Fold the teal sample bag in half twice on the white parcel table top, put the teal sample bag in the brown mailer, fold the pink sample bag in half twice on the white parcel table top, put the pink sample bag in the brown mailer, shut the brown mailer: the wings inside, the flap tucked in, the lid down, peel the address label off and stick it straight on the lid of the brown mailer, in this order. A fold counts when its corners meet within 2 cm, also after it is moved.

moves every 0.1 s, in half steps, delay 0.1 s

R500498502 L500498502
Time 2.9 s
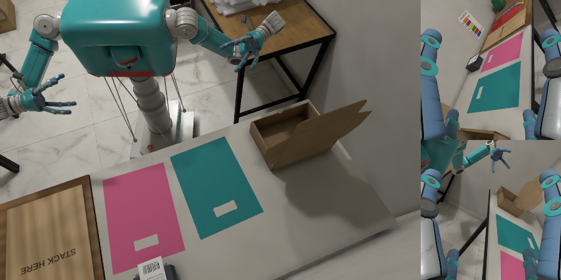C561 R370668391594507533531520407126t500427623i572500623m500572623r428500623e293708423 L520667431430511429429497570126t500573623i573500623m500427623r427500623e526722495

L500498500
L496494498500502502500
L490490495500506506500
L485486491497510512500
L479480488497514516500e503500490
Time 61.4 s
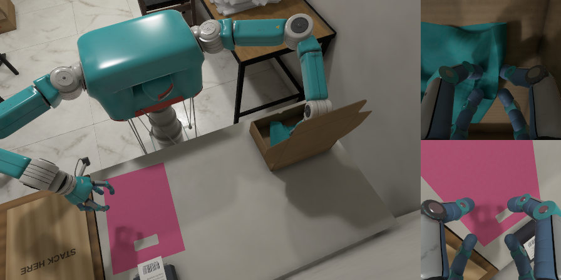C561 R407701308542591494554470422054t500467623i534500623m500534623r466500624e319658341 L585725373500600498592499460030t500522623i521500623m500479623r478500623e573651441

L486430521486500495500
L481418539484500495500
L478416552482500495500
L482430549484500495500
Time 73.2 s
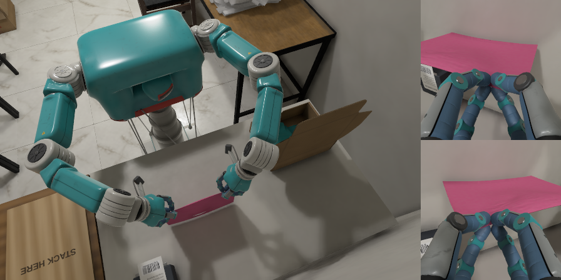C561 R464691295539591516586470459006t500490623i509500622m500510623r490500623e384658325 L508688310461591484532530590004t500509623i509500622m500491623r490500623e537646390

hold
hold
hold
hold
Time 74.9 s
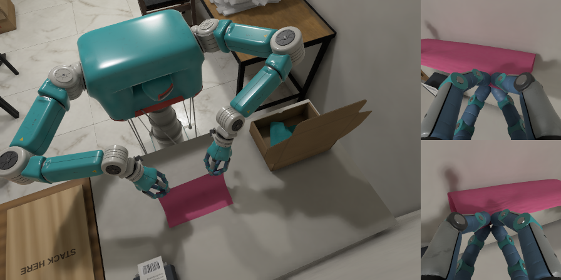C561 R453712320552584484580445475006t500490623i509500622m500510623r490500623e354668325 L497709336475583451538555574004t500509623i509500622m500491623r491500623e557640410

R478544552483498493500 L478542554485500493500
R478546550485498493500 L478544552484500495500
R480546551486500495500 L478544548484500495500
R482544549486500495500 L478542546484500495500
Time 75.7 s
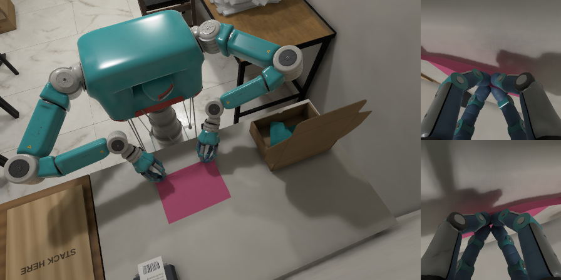C561 R446729338559574468575435487006t500490623i509500622m500510623r490500623e347685328 L489727354481575436543565563005t500509623i509500622m500491623r491500623e561658411

R500500502
L500498500
hold
hold
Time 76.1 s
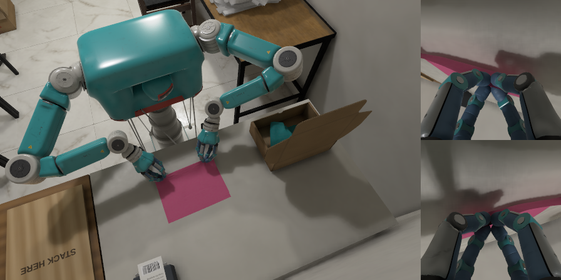C561 R446730339559574469575435487006t500490623i509500622m500510623r490500623e347686329 L489727354481574436543565562005t500509623i509500622m500491623r491500623e561659411

hold
R500496502t500498500i503500501m500502500r498500500 L500496502t500500499i500500499m500502499r501500499
R498494502t500489501i512500502m500511501r489500501 Lt500510501i510500501m500491500r491500500
R498494504t500480501i521500502m500520501r480500501 L500494504t500521501i520500502m500480501r480500501
Rt500479500i521500500m500521500r478500500 L498494504t500523501i523500502m500476501r477500501
R500494504i515500499 L498494504
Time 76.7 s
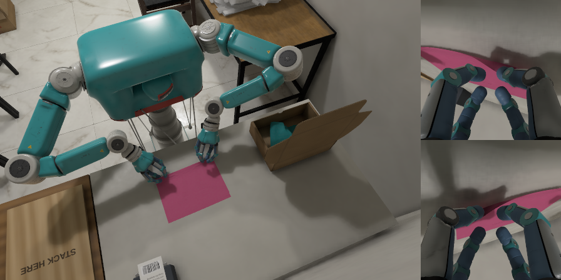C561 R446729339559574468575435487033t500476624i522500624m500522624r478500624e347686329 L489727354481574436543565562030t500523624i521500623m500480623r479500623e561659411

R498492506 L498494506i509500500
R498492506m500504500 L498492506
R498492506r499500500 L498492506
R498488504506500502500 L500488504506500502500
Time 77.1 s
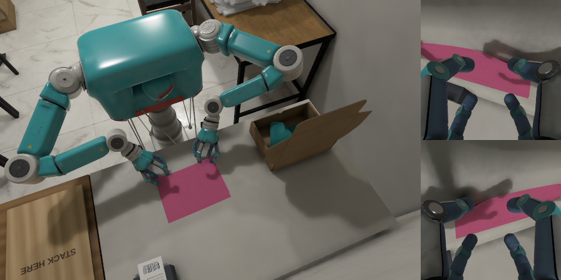C561 R445728340559574469575435487053t500466623i533500623m500533623r466500623e347686329 L489726355481574436543565562054t500534623i533500624m500466623r467500623e561658411

R500482502514500505500 L500482502514500505500
R500470500523502510500 L502470500525500508500e486430501
R500460498535502515500 L504462500537500513500e480408504
R500456498539500517500 L504458498539500515500e481420509
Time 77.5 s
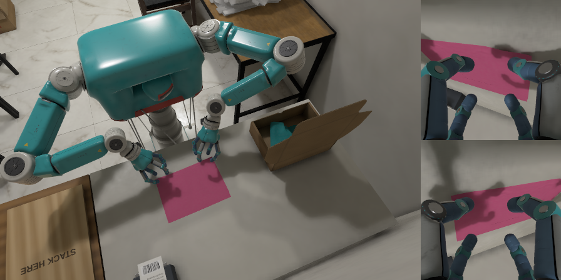C561 R445724340554581479579442479054t500466623i533500623m500533623r466500623e348681327 L489721356477582447540558571055t500534623i534500624m500466623r467500623e560650412

R502458498535498515500 L502460496535500515500
R500468500527500510500 L500470498527498510500
R500484500514500505500 L498484500514500505500
L498494502504500502500
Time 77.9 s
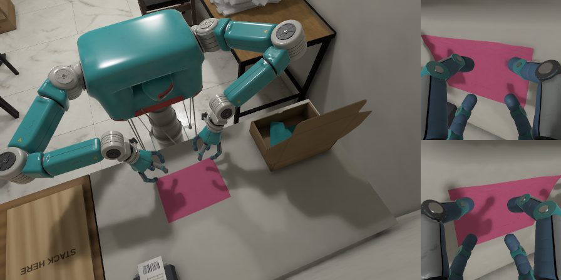C561 R445717340546589499583456467054t500466623i533500623m500533623r466500623e350671326 L489714355469589466535544583055t500534623i534500624m500466623r467500623e557636413

R500498502
L500498502
R500496502502506498500 L498498498500506496500
R508494503504516496500 L497496488499514490500
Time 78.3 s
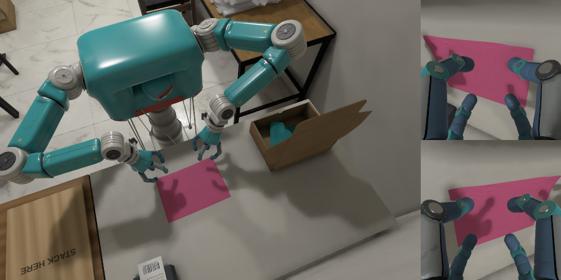C561 R445717340546589499583456466054t500466623i533500623m500533623r466500623e350671326 L489714355468589467535544583055t500534623i534500624m500466623r467500623e557637413

R516492503509530493500 L496494474495526482500
R524490504513544489500 L495494459494540471500e461488459
R528488502515554487500 L494494451493548463500
R530488502515558487500 L492494449493552461500
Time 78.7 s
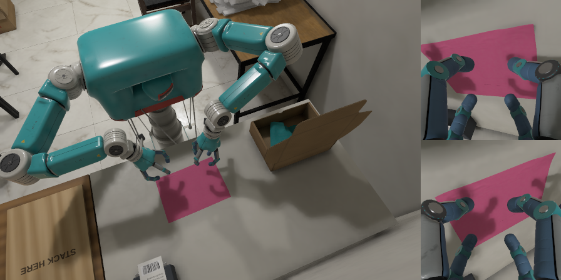C561 R450715340550586493568455442054t500466623i533500623m500533623r466500623e352673325 L488713348476593471560538570055t500534623i534500624m500466623r467500623e552635408

R532492505513558487500 L492496449493552463500
R534496505511558487500e546522496 L492500451493552463500
R532502505507558487500 L488504451491552463500
R532506505503558488500 L486508453491550463500
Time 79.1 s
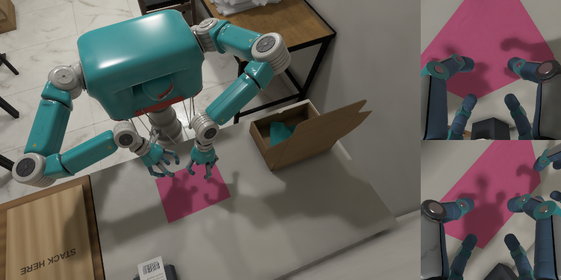C561 R458715340552582475527456414054t500466623i533500623m500533623r466500623e365679324 L486714335494596472593516534055t500534623i534500624m500466623r467500623e538635395

R534512505501558490500 L484512455493550463500e439504461
R536518503497558490500 L482516454493552463500e439504465
R534522503495558492500 L479518456491552463500
R536524505495560492500 L479520456491552463500
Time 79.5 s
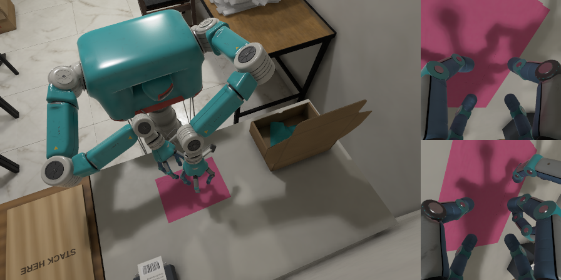C561 R465719340541578452484455412054t500466623i533500623m500533623r466500623e383686327 L483718325509593466599488495055t500534623i534500624m500466623r467500623e525637387

R534522505492554493500 L481518462493546467500
R524516502494540496500e560516525 L486514473494534475500
R514508503496524496500 L491508483495522484500
R506502502498512498500 L494502494499510492500
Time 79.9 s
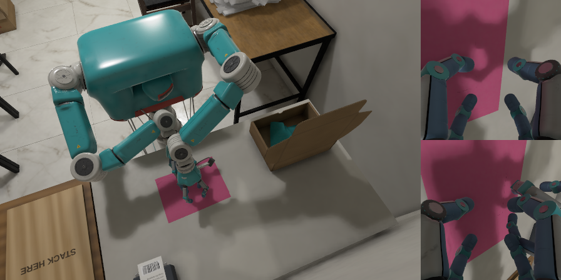C561 R470723340527574439457453423054t500466623i533500623m500533623r466500623e395691332 L480721318517590459591470471055t500534623i534500624m500466623r467500623e518639384

hold
hold
hold
R502508502500498500500 L504510502
R504522502 L508524503500498500500
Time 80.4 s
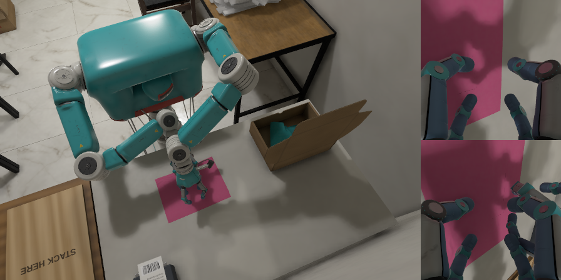C561 R471723340526574438455452424054t500466623i533500623m500533623r466500623e397692333 L480722317518589458590468469055t500534623i534500624m500466623r467500623e517641383

R506532502500498500500 L508532503
R506534502 L506534502
R502526502 L502526502
R500516502 L500516502e494506498
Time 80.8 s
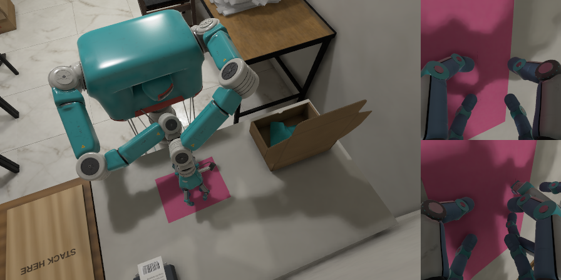C561 R472730340526574438456452424054t500466623i533500623m500533623r466500623e397695334 L482729318518589459590468470055t500534623i534500624m500466623r467500623e517644382

R498508500 L500508502
Li501500500
Rr497500501
Rt500497501
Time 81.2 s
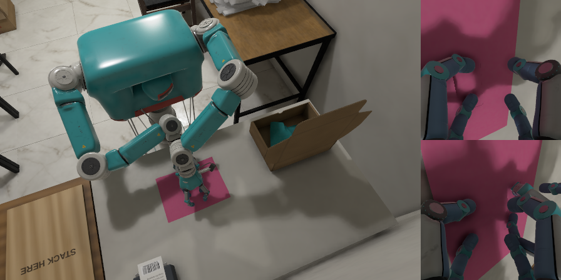C561 R472731340527574438456453424051t500469623i533500623m500533623r469500623e397696335 L481730318518589458590468470053t500534623i533500623m500468622r467500623e516645382

Rt500502501i496500500m500496500r502500501 L502506502t500495500i497500501m500503501r504500500
R498506500t500510501i489500500m500488500r510500501 L502506504t500487500i489500501m500511501r512500500
R498506500t500511500i489500500m500488500r511500500 L500506504t500487500i489500501r512500500
R498506502t500512500i488500500m500488500r511500500 L498504504t500487500i488500500m500511500r513500500
Rt500512500i488500500m500487500r512500500e498496498 L498504506t500488500i487500500m500512500r513500500
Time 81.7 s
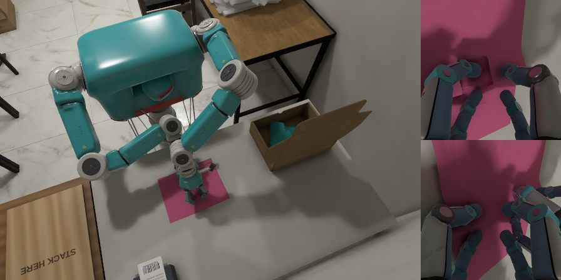C561 R472733340526574438456453424028t500480623i523500623m500522623r480500623e397696335 L481731318518589459590468470028t500520624i521500623m500479623r478500624e516645382

R498500504t500504500i488500500m500489500 L498502506t500494500i494500500m500510500r509500500
R498500504t500505500i495500500m500494499r505500500 L498500506t500495499i495500500m500505500r506500499
R498500506t500501500r501500499 L498500506t500494497i492500497m500507497r509500496
R498500506t500512494i486500491m500484491r515500491 L498500506t500484491i479500488m500519488r521500487
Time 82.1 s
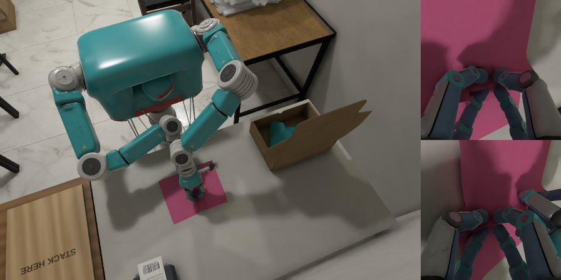C561 R472733341526574438456452424013t500487623i514500623m500513623r487500623e397696335 L481731319518589459590468470012t500513623i513500623m500487623r487500623e516645382

R498502506t500519488i474500482m500473482r526500482 L498500506t500480487i473500480m500526481r527500480
Rt500517489i476500483m500476483r524500483 L498500506t500485491i480500486m500519487r521500486
R498500504t500514492i481500488m500480487r520500487 L498500506t500487493i483500489m500516490r518500489
R498500506t500512493i483500489m500482488r518500489 L498500506t500489494i485500491m500514491r516500490
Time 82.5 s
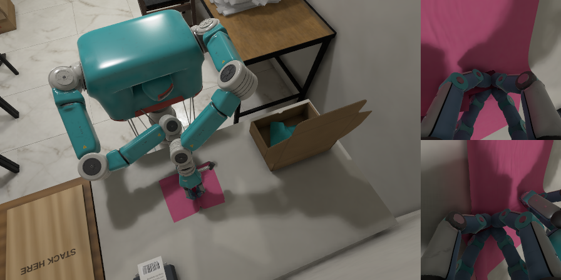C561 R471734342526574438456452424002t500492621i509500620m500507620r492500620e397697335 L481732320518589459590468470004t500509621i508500621m500492620r491500621e516645382

R498502506t500511494i484500490m500484490r516500490 L498498506i486500492m500513492r515500491
R498502506t500510494i486500491m500485491r515500491 L498498506t500490495i488500493m500511493r513500492
R498502506t500509495i487500493m500487492r513500492 L498500506t500491495i489500494m500510494r512500493
R498504506t500508496i489500494m500488494r512500494 Lt500492496i490500495m500509495r511500494
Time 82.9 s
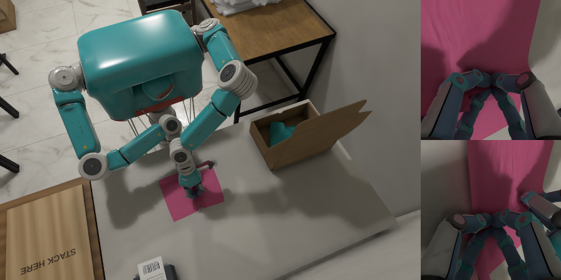C561 R471734343527574438456452424002t500492621i509500621m500508621r492500621e397697335 L480732321518589458590468470004t500509622i508500621m500492621r491500621e516645382

Rt500507496i490500494m500489494r511500494 L498500504t500493496i491500495m500508495r510500494
R498504504t500506497i491500495m500490495r510500495 L498502504t500493497i492500496m500507496r509500495
Rt500505497i492500496m500491496r508500496 L500502504t500494497i493500496m500506497r508500496
Ri493500496m500492496r507500496
